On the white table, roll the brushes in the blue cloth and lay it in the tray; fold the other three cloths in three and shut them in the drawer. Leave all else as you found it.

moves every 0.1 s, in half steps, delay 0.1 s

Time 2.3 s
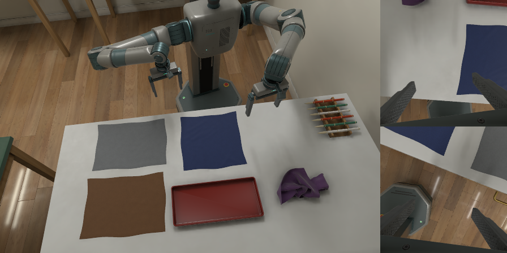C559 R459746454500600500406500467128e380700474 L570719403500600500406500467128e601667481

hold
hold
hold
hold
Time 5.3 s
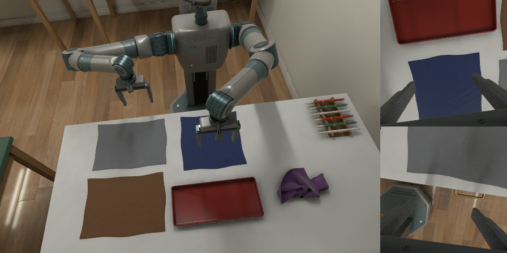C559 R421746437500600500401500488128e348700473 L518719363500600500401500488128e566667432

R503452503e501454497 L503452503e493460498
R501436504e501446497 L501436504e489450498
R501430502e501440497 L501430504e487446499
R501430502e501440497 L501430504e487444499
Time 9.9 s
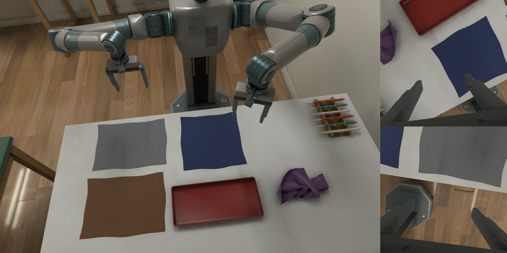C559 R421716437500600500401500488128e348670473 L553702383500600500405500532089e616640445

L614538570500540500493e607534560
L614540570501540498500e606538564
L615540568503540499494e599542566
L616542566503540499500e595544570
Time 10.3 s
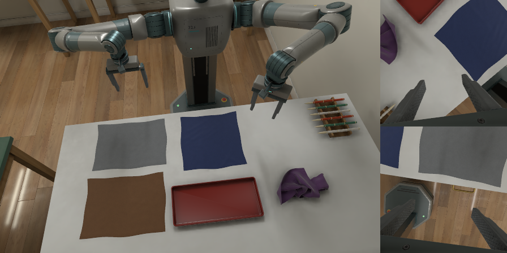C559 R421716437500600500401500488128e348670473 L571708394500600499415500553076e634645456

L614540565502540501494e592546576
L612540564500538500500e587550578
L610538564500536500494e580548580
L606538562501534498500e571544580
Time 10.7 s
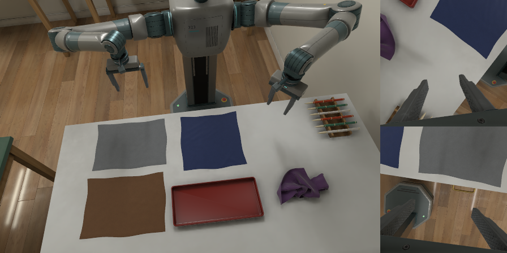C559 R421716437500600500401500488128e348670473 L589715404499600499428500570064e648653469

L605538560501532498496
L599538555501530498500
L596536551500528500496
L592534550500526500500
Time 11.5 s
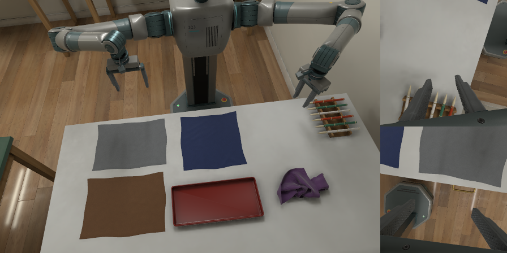C559 R421716437500600500401500488128e348670473 L620727420500600500454500589048e665667495

L594536546500522500496
L595536547500522500500
L594538546500522500497
L592536544501520498500
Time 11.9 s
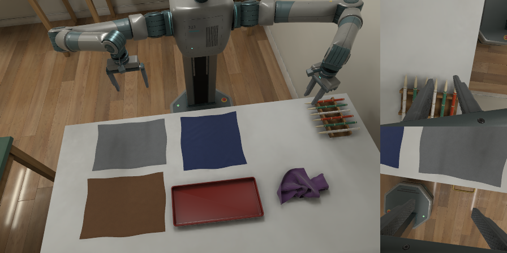C559 R421716437500600500401500488128e348670473 L635733427499600500465500594041e670673507

L589534542501520498497
L585532541501518498500
L581532539500518500497
L576530537500516500500
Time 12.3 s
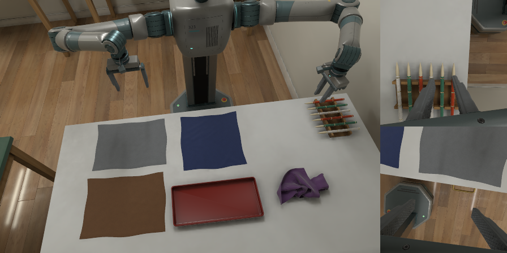C559 R421716437500600500401500488128e348670473 L650739434500600500475500597035e672679517

L573528534498514499500
L563526530499512497500
L558522528499512497497
L547518523501510498500
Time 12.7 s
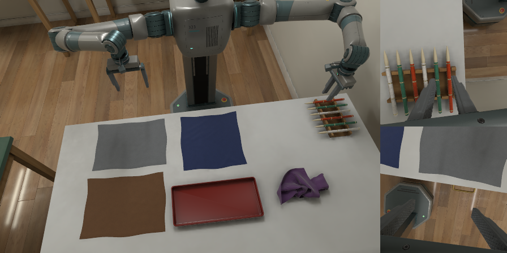C559 R422715437500600500401500488128e348670473 L661744439499600500483500599032e672682524

L539514520500508500500
L524508514500506500500
hold
hold
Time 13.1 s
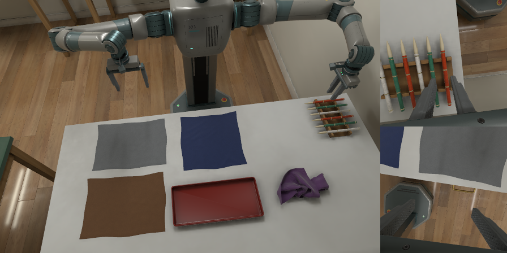C559 R422715437500600500401500488128e348670473 L667746441499600500488500599033e672683526

hold
L499498502
hold
hold
hold
L499496504
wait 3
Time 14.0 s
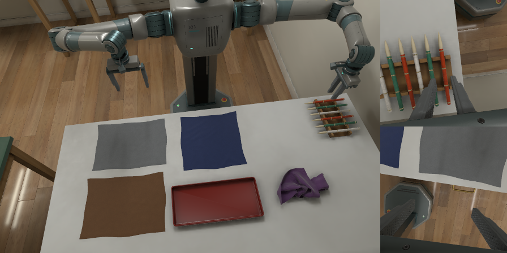C559 R422715437500600500401500488128e348670473 L667746442500600500488500599033e672683527

hold
L497508501
L499520504500500500497
L498534506
L497542507
L498544506
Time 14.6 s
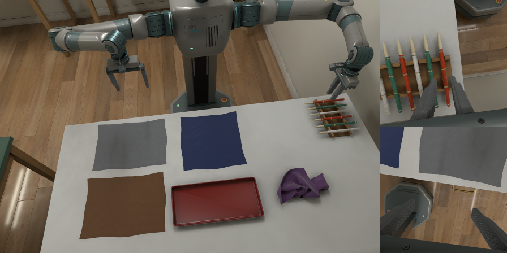C559 R421716437500600500401500488128e348670473 L667750442500600500488500599030e672684527

L498540506
L499534504
L499530504
L499526502
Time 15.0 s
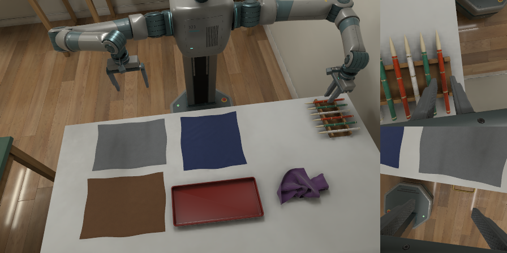C559 R422715437500600500401500488128e348670473 L667756443500600500488500599030e672685527

L499522502
L499518502
L499514502
hold
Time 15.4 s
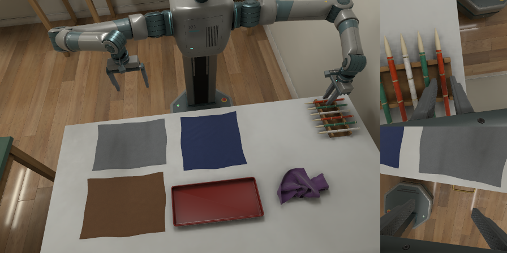C559 R422715437500600500401500488128e348670473 L667760443499600500488500599030e672685527

hold
hold
hold
L499498502500500500479
hold
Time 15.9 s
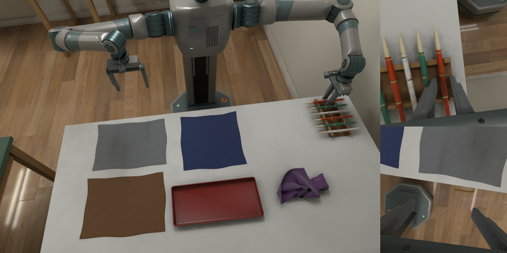C559 R422715437500600500401500488128e348670473 L667761443500600500488500599030e672686527

hold
hold
hold
L497498501500500500496
L497498501500500500504
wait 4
L499490502
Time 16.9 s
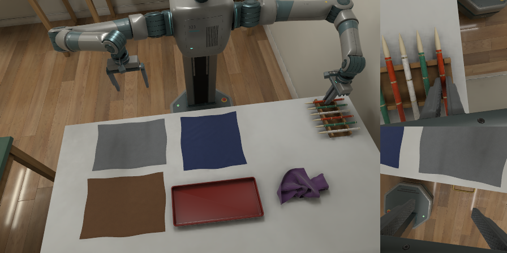C559 R422715437500600500401500488128e348670473 L667761443499600500488500599011e672686527

L499482502
L499472502
L499468502
L499464502
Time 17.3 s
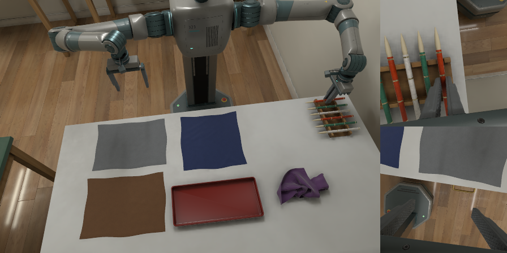C559 R422715437500600500401500488128e348670473 L667758443499600500488500599011e672685527

L497462501
L484462498
L464462492
L437460481e497482471
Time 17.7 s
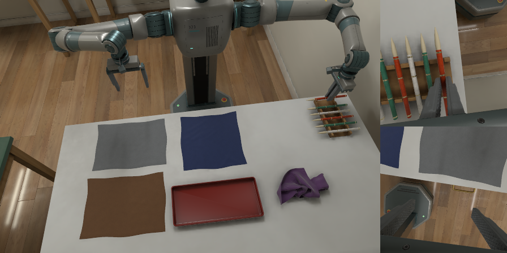C559 R422715437500600500401500488128e348670473 L666753442499600500488500599011e672685528

L414460474e496476455
L395464466e496470445
L386472467e494472435
L385482465500500500500e492470430
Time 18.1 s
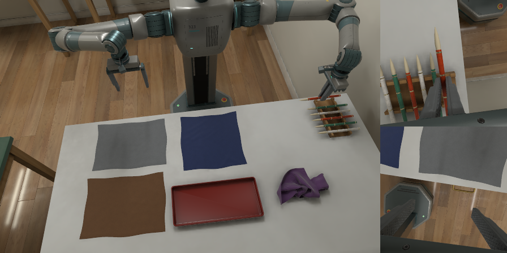C559 R421716437500600500401500488128e348670473 L651747437500600500488500599011e672681519

L387490465
L386496463
L381498463
L378500460
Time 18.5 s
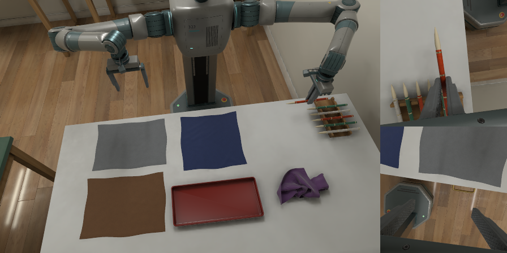C559 R421716437500600500401500488128e348670473 L632746431500600500488500599011e670676507

L373500457e467468394
L369500456e463466393
L367500455e455466387
L365500454e446472381
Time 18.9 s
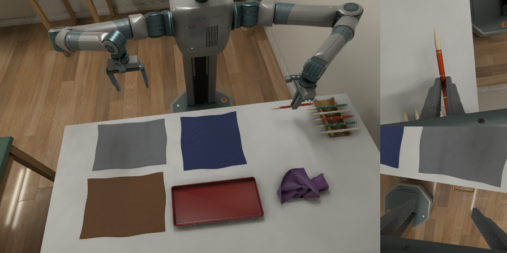C559 R421716437500600500401500488128e348670473 L612746424500600500488500599011e664671490

L363502454e437476378
L364502452499502502500e430478379
L364502452e423482381
L363502454e417484385
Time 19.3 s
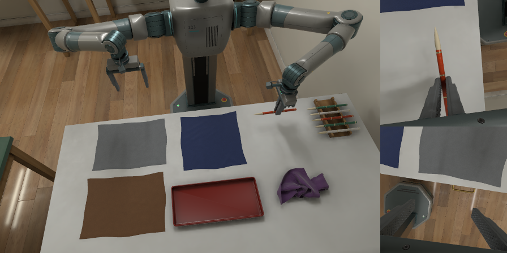C559 R421716437500600500401500488128e348670473 L591747416500600500489500599011e654667471

L363504454e413488390
L367504455e403490392
L372506455e402494400
L375504456e401496408
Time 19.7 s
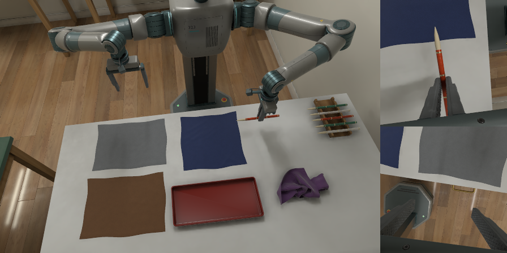C559 R421716437500600500401500488128e348670473 L569748408500600501489499599011e639665453

L379504458e401502415
L386504463e403502424
L391506465e405506431
L399508468e408508439
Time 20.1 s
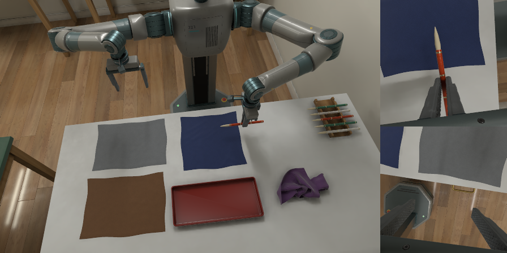C559 R421716437500600500401500488128e348670473 L550749401500600501489499599011e624665441

L406508471e413508448
L415508475499502502500e421510455
L423508478e427510462
L430512481
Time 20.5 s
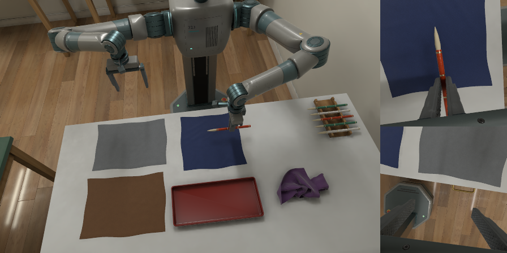C559 R421716437500600500401500488128e348670473 L536751396500600501490499599011e611666433

L436518483
L441526485
L445534487498500499500
L449538488
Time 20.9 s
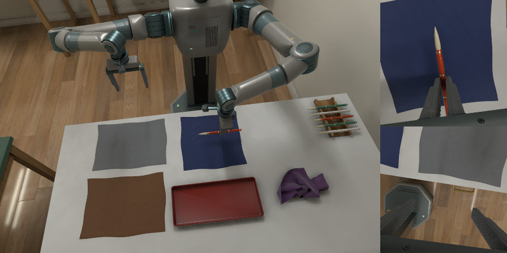C559 R421716437500600500401500488128e348670473 L526754393500600501490499599011e601669428

L454540490
L463534491
L472530495
L482518497
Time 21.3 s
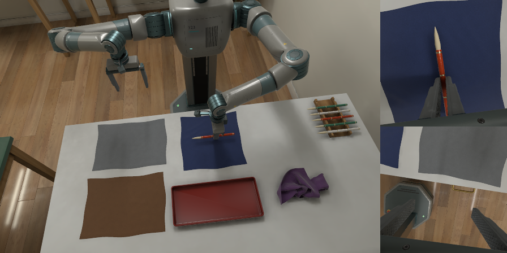C559 R421716437500600500401500488128e348670473 L519761392500600500490500599011e594673426

hold
hold
hold
hold
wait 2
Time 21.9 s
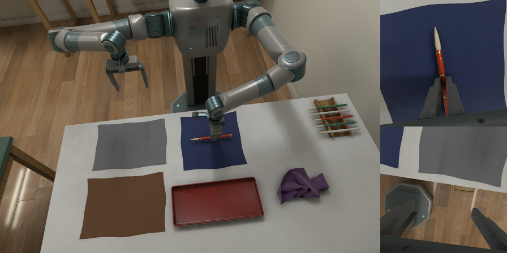C559 R421716437500600500401500488128e348670473 L517762391500600500490500599011e593674425

L504498501
L506498502
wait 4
L501502503
L501506503
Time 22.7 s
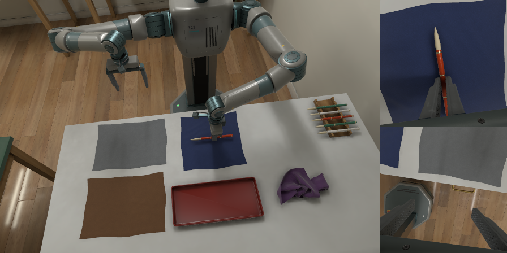C559 R421716437500600500401500488128e348670473 L518762391500600500490500599011e594674425

L501512503
L502514501e494506498
L502512501
L502510501
